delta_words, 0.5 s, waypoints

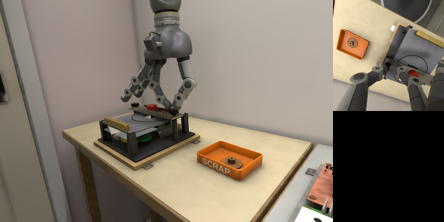R 7 103 492, 0 100 0, -89 0 45, 2, tips 0 -14 176, 30 125 157, 0 11 179, -30 124 157. Camera 1028, -2 25 97, 100 7 0

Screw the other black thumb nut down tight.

R right 3 down 1 away 2 cw 58 close 2t500505498i500490507m500491496r500492507
